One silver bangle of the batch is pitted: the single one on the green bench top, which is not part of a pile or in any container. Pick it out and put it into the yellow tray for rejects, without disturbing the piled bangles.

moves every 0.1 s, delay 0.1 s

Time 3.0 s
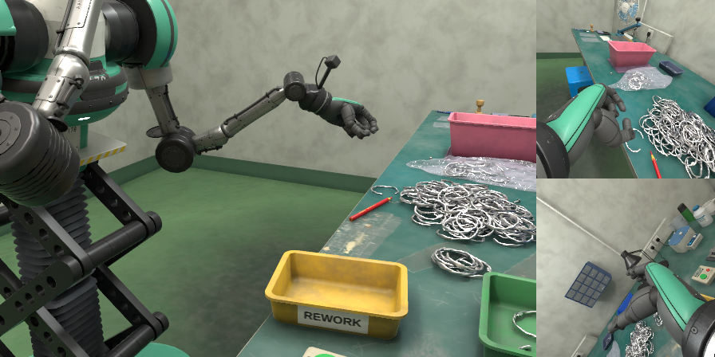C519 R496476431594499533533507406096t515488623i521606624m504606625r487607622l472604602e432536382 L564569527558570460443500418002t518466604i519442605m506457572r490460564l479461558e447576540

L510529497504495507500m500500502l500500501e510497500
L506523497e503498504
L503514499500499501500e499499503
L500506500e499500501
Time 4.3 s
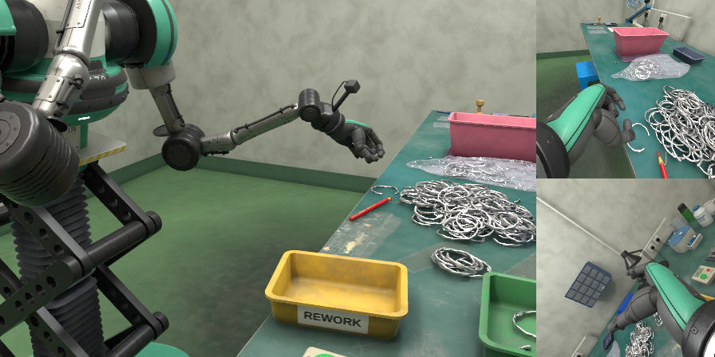C519 R496476431594499533533507406096t515488623i521606624m504606625r487607622l472604602e432536382 L567580526556576465447500415010t518471607i518436608m506457574r490460566l479461560e449575541

L505505497502500503500
L510512493504500506500
L514518491506500509500
L514521491507500511500
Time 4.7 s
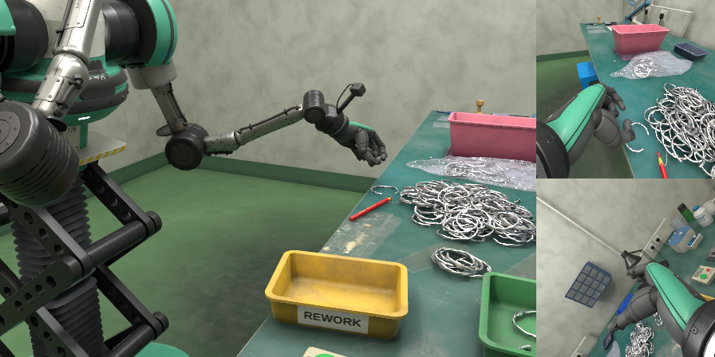C519 R496476431594499533533507406096t515488623i521606624m504606625r487607622l472604602e432536382 L570584524551580469447500415010t518471607i518436608m506457574r490460566l479461560e455573538

L510520493505500510500
L506519496504500507500
L502517498
L500514499
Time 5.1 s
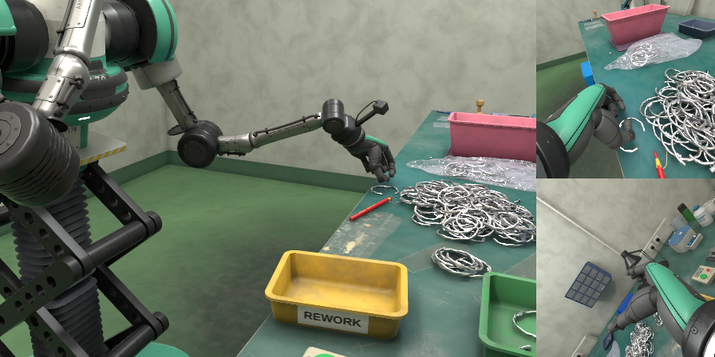C519 R496476431594499533533507406096t515488623i521606624m504606625r487607622l472604602e432536382 L573593522540588475447500415010t518471607i518436608m506457574r490460566l479461560e460571536

L500511500
L500508500
L500504500
hold
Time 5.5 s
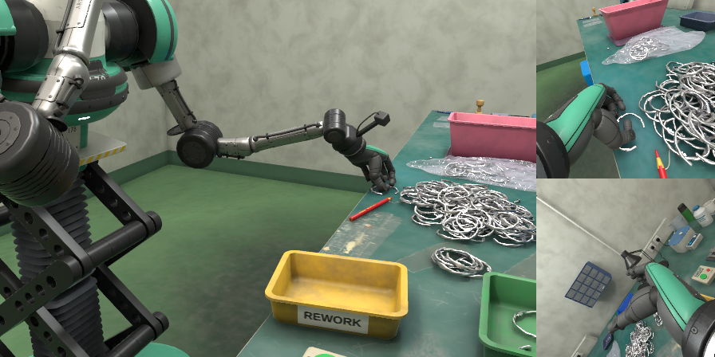C519 R496475431594499533533507406096t515488623i521606624m504606625r487607622l472604602e432536382 L573597522540588475447501415010t518471606i518436608m506457574r490460566l479461560e459572536

hold
Lt499498500i500503500
L500502500t500495500i501505500
hold
Li500505500
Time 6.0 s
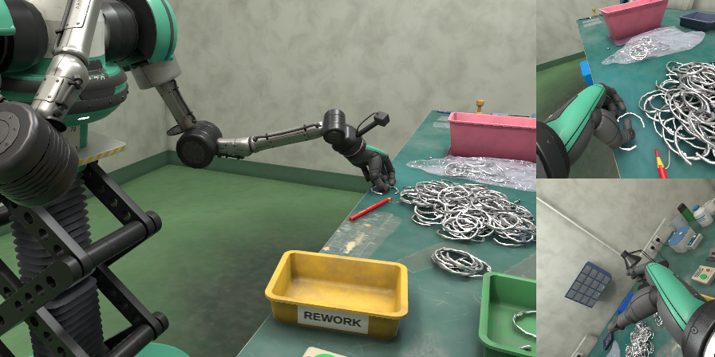C519 R496476431594499533533507406096t515488623i521606624m504606625r487607622l472604602e432536382 L573597522540588475447500415004t518467606i518439608m506457574r490460566l479461560e459572535

Li500505500
Lt499498500
Lt499498500i500505500
Lt499497500i500505500
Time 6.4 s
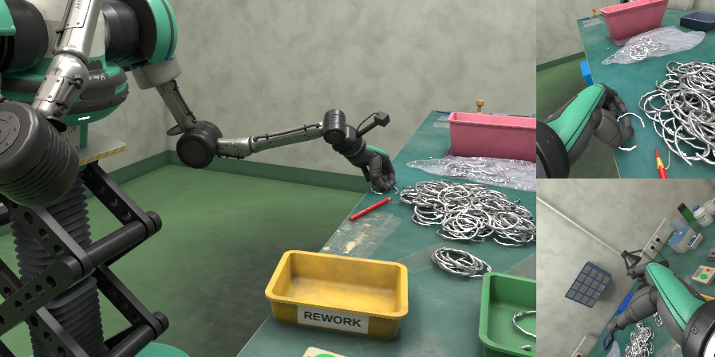C519 R496476431594499533533507406096t515488623i521606624m504606625r487607622l472604602e432536382 L573597522541588475447501415000t518465606i519444608m506457574r490460566l479461560e459572535

L499501500
Lt499497500i500503500
Lt499497500
Li500500501
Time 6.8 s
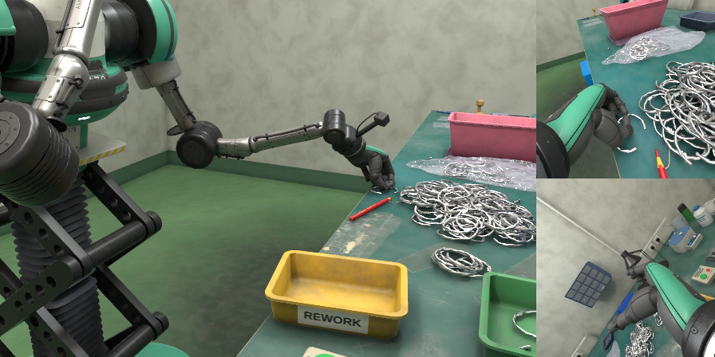C519 R496476431594499533533507406096t515488623i521606624m504606625r487607622l472604602e432536382 L573597522540588475447501415000t518462606i519447608m506457574r490460566l479461560e459572535

L500501500t500494497i501507496m500500499r500500499l500500499
L500497500t501486491i503514490m500500497r500500497l501500497
L500491500t503480486i505520484
L500483500499500499500t503482487i505518485m500500497r500500497l501499497
